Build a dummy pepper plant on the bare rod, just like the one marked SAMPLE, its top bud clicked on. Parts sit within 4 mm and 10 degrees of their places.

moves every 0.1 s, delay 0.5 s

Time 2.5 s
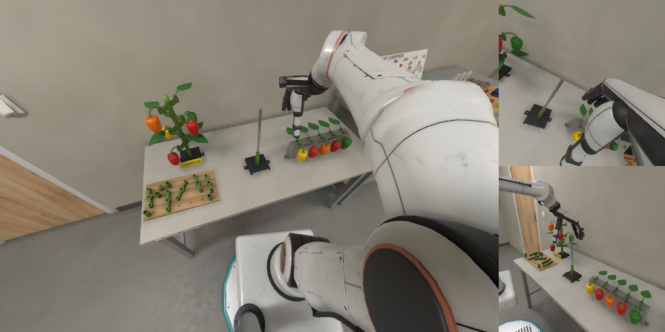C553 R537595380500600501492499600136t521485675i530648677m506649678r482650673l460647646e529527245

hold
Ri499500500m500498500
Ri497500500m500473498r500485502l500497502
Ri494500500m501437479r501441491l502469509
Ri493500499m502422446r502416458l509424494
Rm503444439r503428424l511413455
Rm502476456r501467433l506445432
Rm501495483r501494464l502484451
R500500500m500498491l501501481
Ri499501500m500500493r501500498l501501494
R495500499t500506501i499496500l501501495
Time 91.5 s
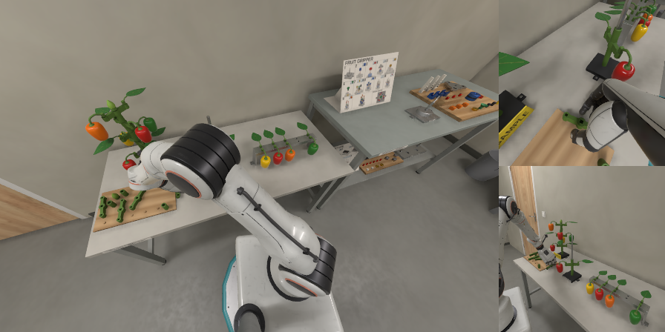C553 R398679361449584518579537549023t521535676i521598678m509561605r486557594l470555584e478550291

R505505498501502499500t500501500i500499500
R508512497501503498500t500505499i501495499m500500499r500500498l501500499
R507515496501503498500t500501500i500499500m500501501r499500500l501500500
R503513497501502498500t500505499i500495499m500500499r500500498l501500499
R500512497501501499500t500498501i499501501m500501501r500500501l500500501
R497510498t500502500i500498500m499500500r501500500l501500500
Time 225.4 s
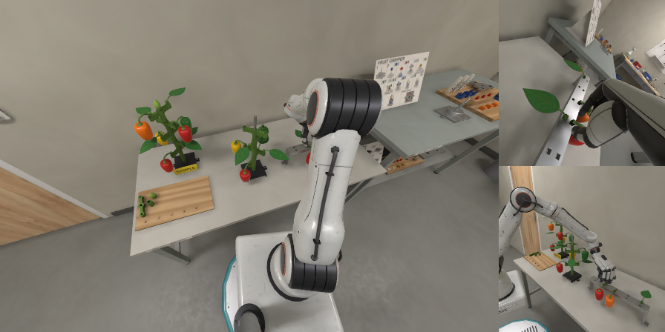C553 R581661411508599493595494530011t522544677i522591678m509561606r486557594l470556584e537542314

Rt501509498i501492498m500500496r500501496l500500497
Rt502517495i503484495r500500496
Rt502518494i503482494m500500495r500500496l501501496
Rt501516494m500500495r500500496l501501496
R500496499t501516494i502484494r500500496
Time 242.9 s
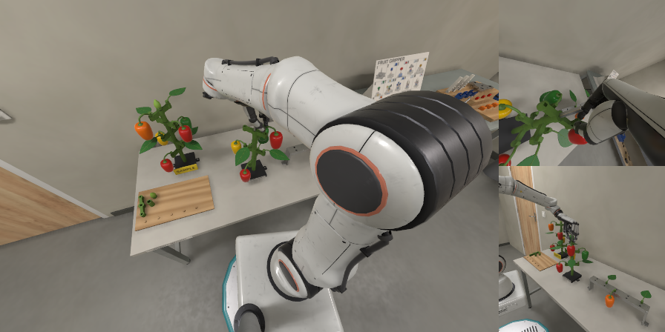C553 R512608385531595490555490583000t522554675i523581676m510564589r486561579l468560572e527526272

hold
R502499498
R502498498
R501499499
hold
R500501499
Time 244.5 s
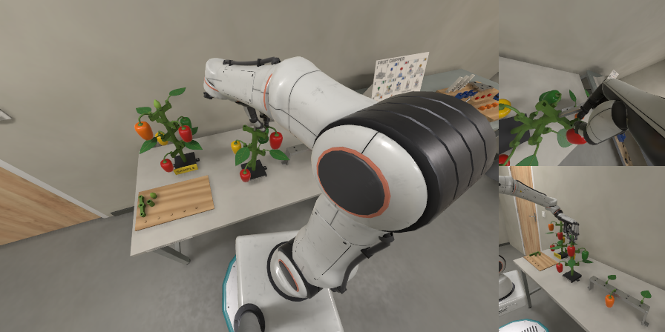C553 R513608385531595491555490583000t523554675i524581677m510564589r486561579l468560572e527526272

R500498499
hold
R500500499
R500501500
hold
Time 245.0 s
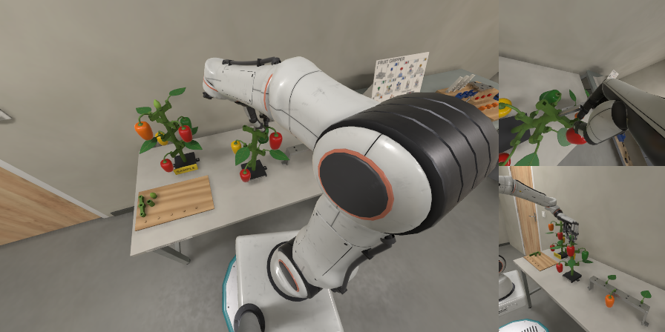C553 R512608384531595490555490583000t523554675i524581677m510564589r486561579l468560572e527526272

R501501499
R501502499
hold
hold
R501501499
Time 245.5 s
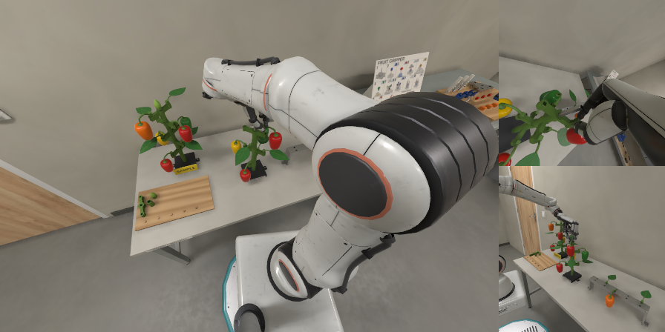C553 R512608384531595491555490583000t523554675i524581677m510564589r486561579l468560572e527526272

R500499500
hold
hold
R501498501
R500499501
R500501500
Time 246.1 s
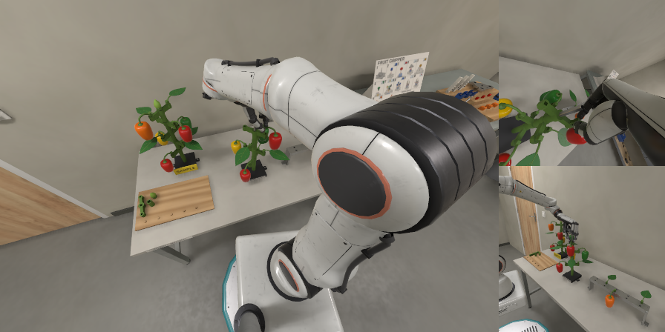C553 R512608384531595491555490583000t523554675i524581677m510564589r486561579l468560572e527526272

hold
R501501499
hold
R502500500
R502499501
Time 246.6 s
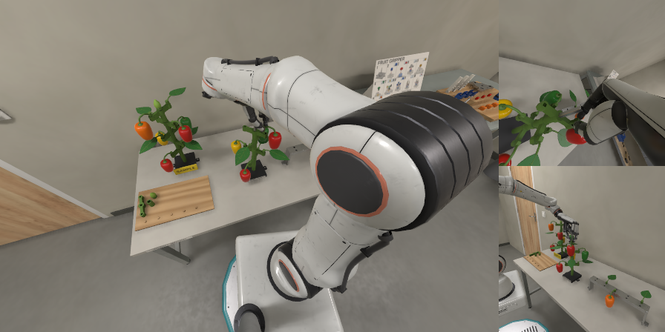C553 R512608385531595490555490583000t523554675i524581677m510564589r486561579l468560572e527526272

hold
R501499500
R502498500
R502499501
R501500500
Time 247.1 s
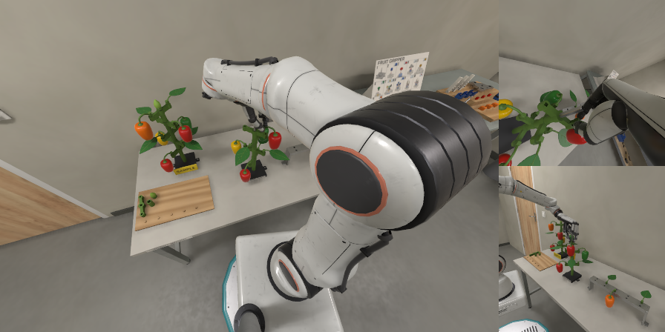C553 R512608385531595491555490583000t523554675i524581677m510564589r486561579l468560572e527526273

R500501499
R500501499
hold
R501501499
hold
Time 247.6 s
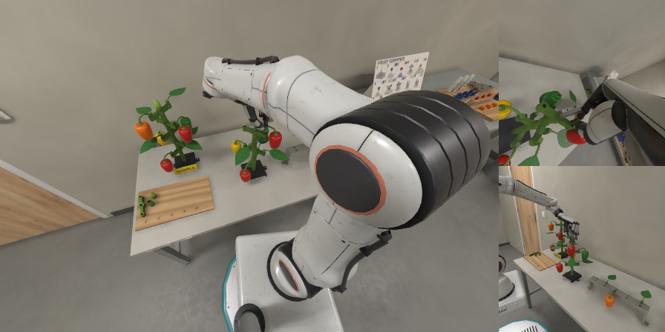C553 R512608385531595490555490583000t523554675i524581677m510564589r486561579l468560572e526526273

R502500499
R503499499
hold
R502498500
R502499500
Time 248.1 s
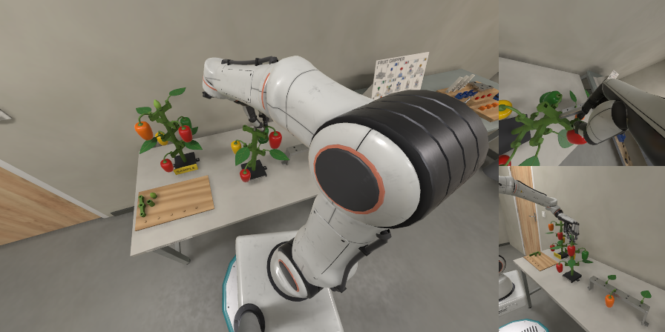C553 R512608385531595491555490583000t523554675i524581677m510564589r486561579l468560572e526526273

hold
R501501499
R501501499
R501501499
hold
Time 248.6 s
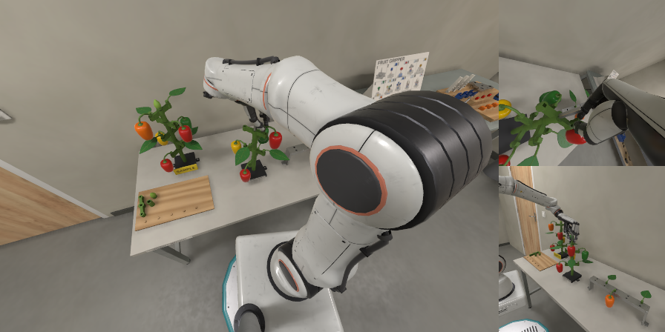C553 R513608385531595491555490583000t523554675i524581677m510564589r486561579l468560572e527526273

Rt503515495i502482493
R501500499
R501499498
R502499498
R502498498
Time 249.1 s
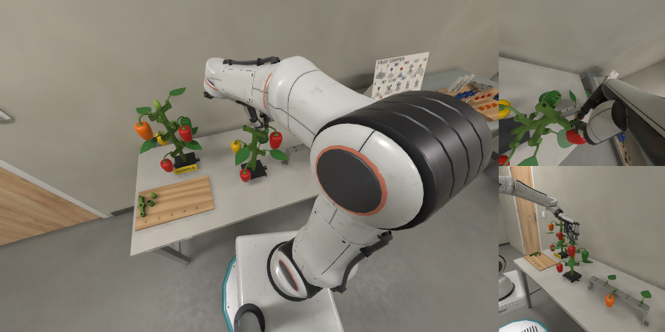C553 R513608385531595491555490583000t523554675i524581677m510564589r486561579l468560572e527526272

R502499499
R501500499
R501501499
R501501499
R501501500
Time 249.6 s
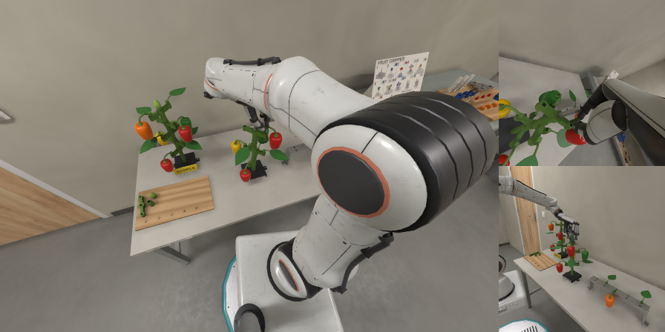C553 R513608385531595491555490583000t524554675i523581676m510564589r486561579l468560572e527526272

R500501500
R500500499
R500499498
R501500497
R501499498t501516495
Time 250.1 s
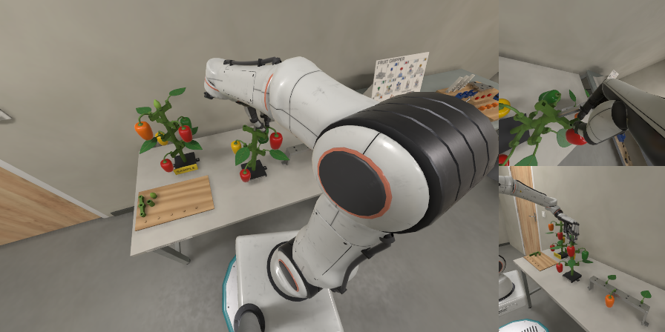C553 R513608385531595491555490583000t523554675i523581676m510564589r486561579l468560572e527526272

R500498498
R500499499
R501500500
R501501500
R501501500
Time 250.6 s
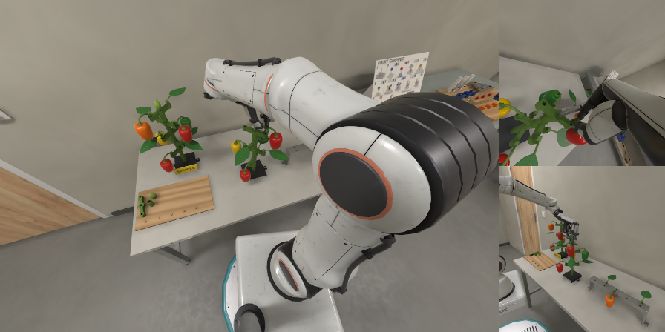C553 R513608384531595491555490583000t524553675i523581676m510564589r486561579l468560572e527526272

R501501499
R501501499
R500500499
R500499498
hold
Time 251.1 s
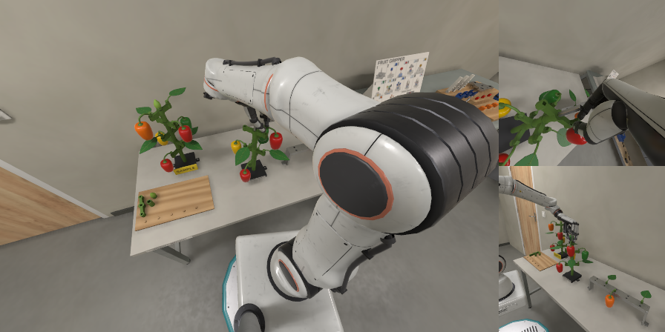C553 R513608384531595491555490583000t523554675i523581676m510564589r486561579l468560572e527526272

R500498499
R499498500
R499499500
R500501500
hold
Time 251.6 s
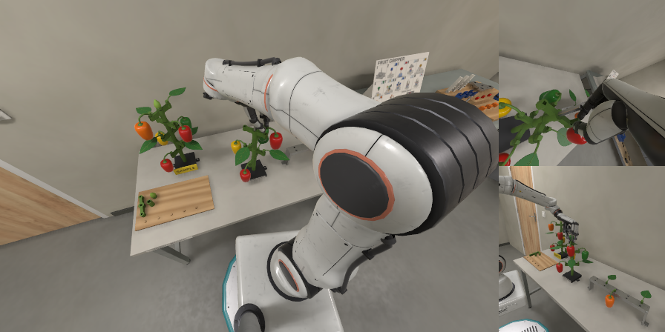C553 R513608384531595491555490583000t523553675i523581676m510564589r486561579l468560572e527526271

R501501499
R501501499
R501501499
R502501499
R501500499
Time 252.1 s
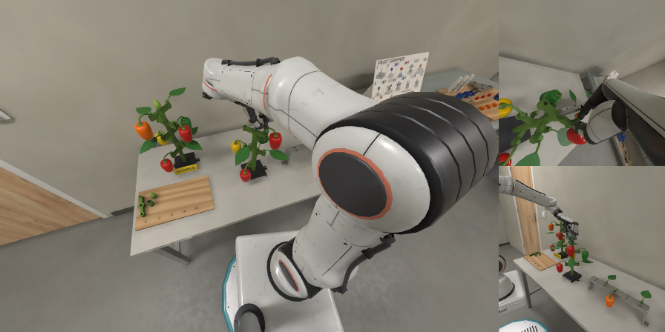C553 R512608384531595491555490583000t523553675i523581676m510564589r486561579l468560572e527526272

R499499500
R500499500t500516494
R500498500
R500498500
R500500501
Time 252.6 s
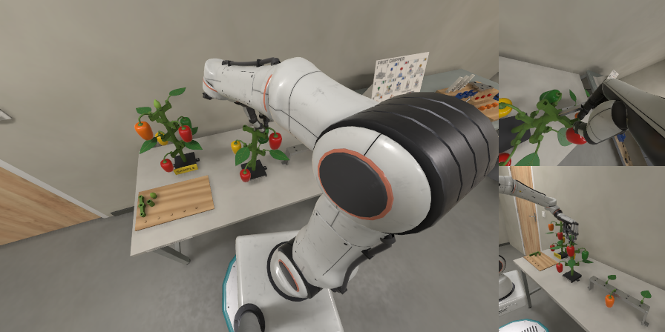C553 R512608384531595491555490583000t523553675i523581676m510564589r486561579l468560572e527526272

hold
R501501500
R501501499
R501502499
hold
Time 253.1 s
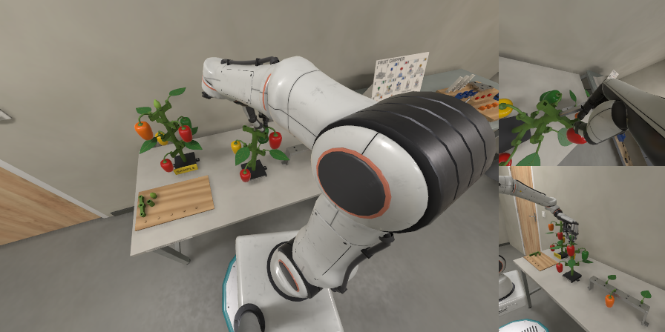C553 R512608384531595491555490583000t522554675i523581676m510564589r486561579l468560572e527526272

hold
hold
hold
hold
hold
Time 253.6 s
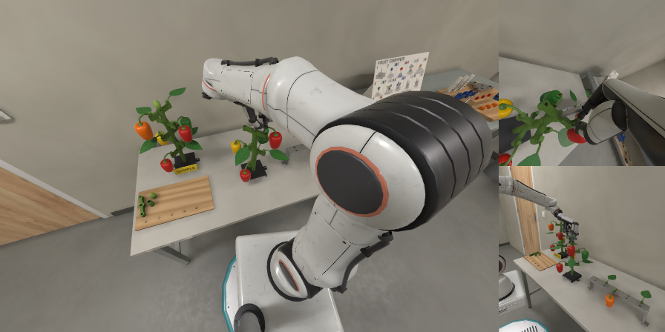C553 R512608384531595491555490583000t521554675i523581676m510564589r486561579l468560572e527526272

Rt503516495
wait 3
R500501499
hold
R501501499
hold
R501501498
R501499499
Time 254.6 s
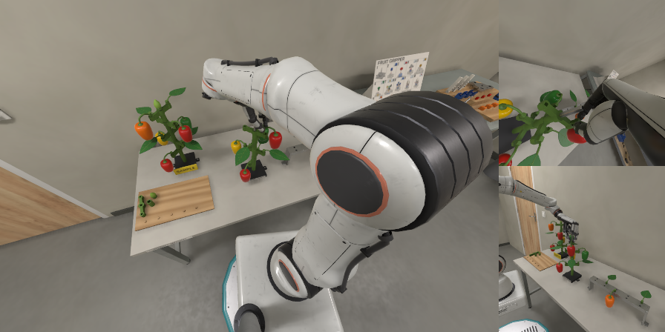C553 R512608384531595491555490583000t522554675i523581676m510564589r486561579l468560572e527526272

R501499500
R501499501
R501498502
R501499501
R501500500
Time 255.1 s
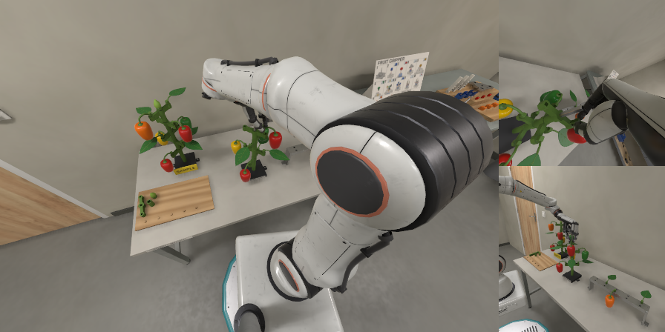C553 R512608384531595491555490583000t522553675i523581676m510564589r486561579l468560572e527526272

R501501499
R501501499
R500501499
hold
hold
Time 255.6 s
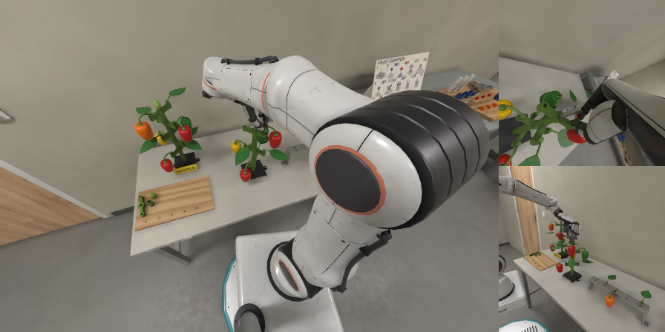C553 R512608385531595490555490583000t522553675i523581676m510564589r486561579l468560572e526526273

hold
R501500499
R502498499
R501498500497501500500
R499498502494502499500
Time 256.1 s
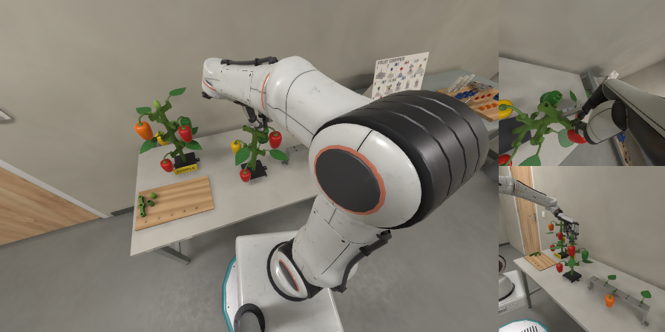C553 R512608385531595491555490583000t522554675i523581676m510564589r486561579l468560572e526526273

R499500504494502498500
R501502502
R503503500
R503503499
R502504499
R501499500
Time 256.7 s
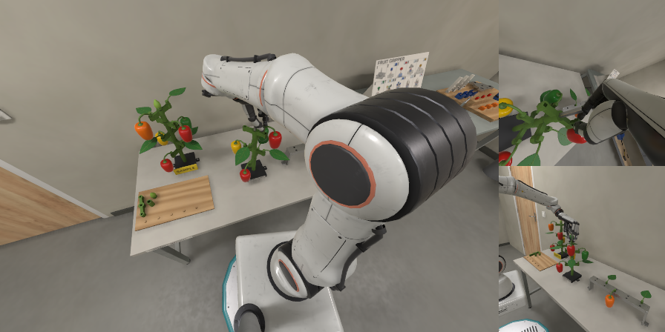C553 R511608385532593484557495582000t522553675i523581676m510564589r486561579l468560572e524527277

R501499499
hold
hold
hold
hold
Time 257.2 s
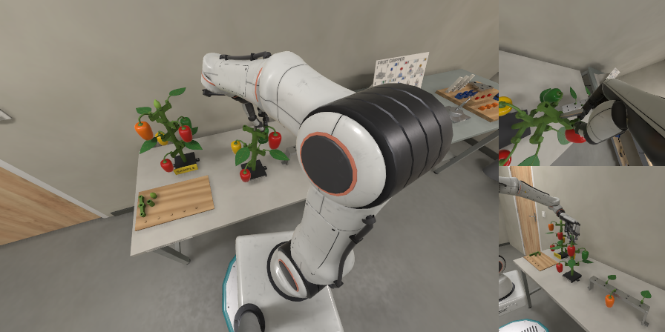C553 R512608386532593484557495582000t521554675i523581676m510564589r486561579l468560572e524527277

hold
R502501499
hold
R501500499
R500498500
R500499500
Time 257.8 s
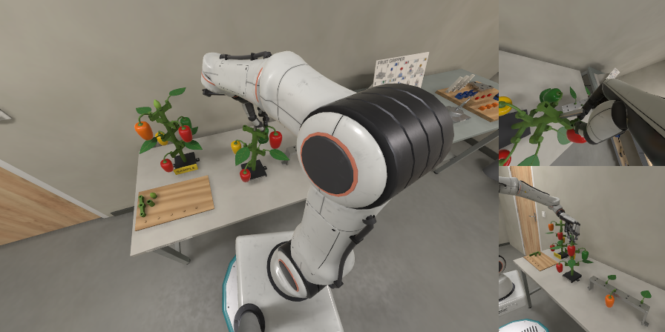C553 R512608386532593484557495582000t522553675i523581676m510564589r486561579l468560572e524527277

R501499500
R502498498
hold
R501500499
hold
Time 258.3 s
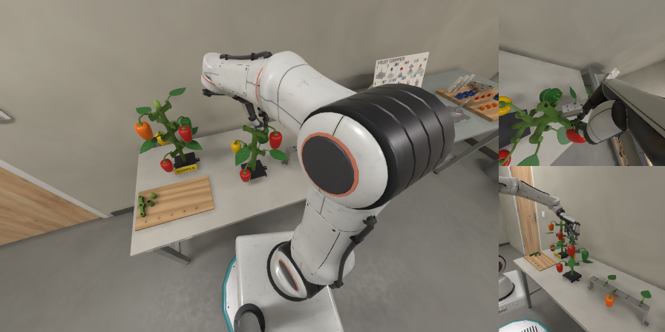C553 R512608386532593483557495582000t522553675i523581676m510564589r486561579l468560572e524527277

R501501499
R501501499
Rt503517494i503483494
R500501499
R500500499
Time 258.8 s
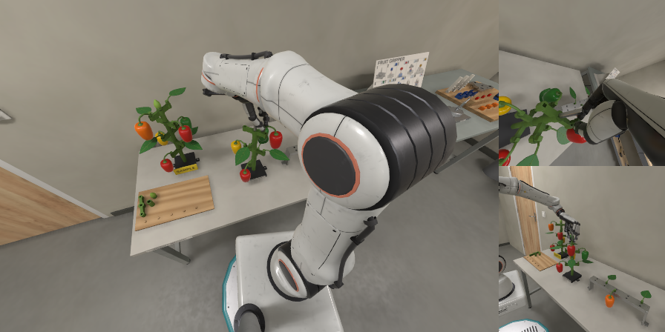C553 R512608385532593483557495582000t522553675i523581676m510564589r486561579l468560572e524527277

R499499499
hold
R500498500
R501498501
R501500501
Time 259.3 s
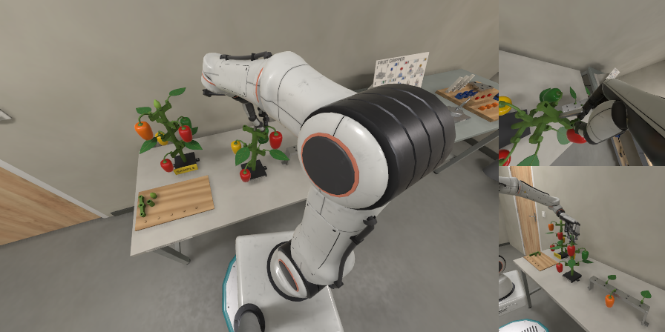C553 R512608385532593484557495582000t522554675i523581676m510564589r486561579l468560572e524527277

hold
R501501499
R501501499
R501501499
R501501498
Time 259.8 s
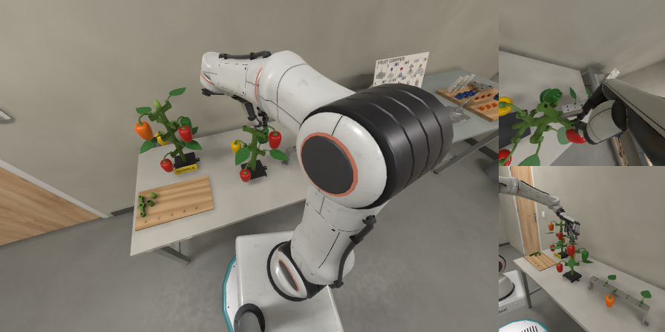C553 R512608386532593483557495582000t522554675i523581677m510564589r486561579l468560572e524527277

R502500499
R502499500
hold
R502498500
R503498499
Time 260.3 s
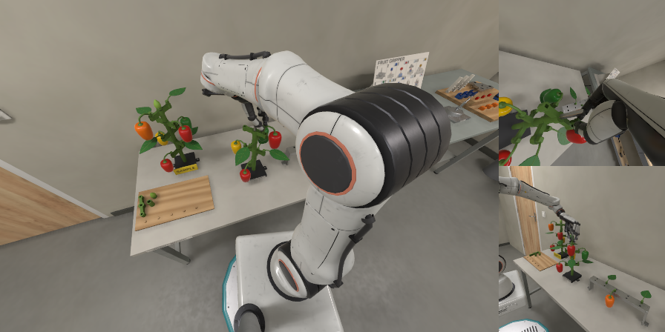C553 R512608386532593484557495582000t522554675i523581677m510564589r486561579l468560572e524527277

R502500499
R501501499
R501501499
R501501499
R500501500
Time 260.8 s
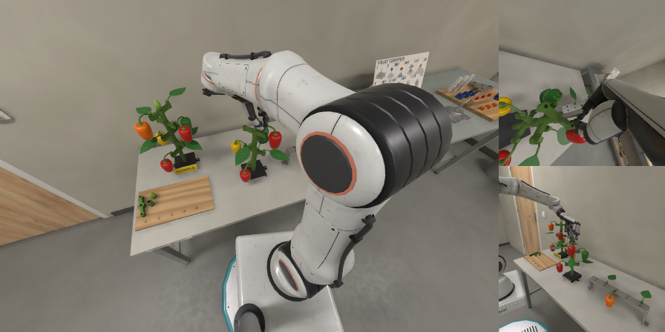C553 R512608386532593483557495582000t522554675i523581677m510564589r486561579l468560572e524527277

hold
R501499498
R502499497
hold
R500498498
